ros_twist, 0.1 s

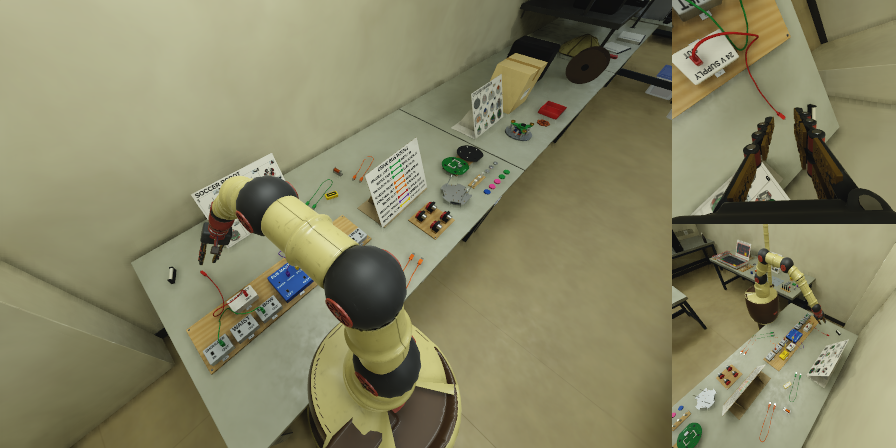R 724 145 215, 24 43 -87, 45 74 49, 31. Base. Camera 34 141 1081, 44 -42 -80, -69 -72 0

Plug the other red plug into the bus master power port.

twist: {linear: {x: 0.113, y: 0.082, z: -0.078}, angular: {x: -0.48, y: -0.62, z: 0.57}}
gripper: {position: 0.031}
cmd_vel: {linear: {x: 0.000, y: 0.000}, angular: {z: 0.00}}
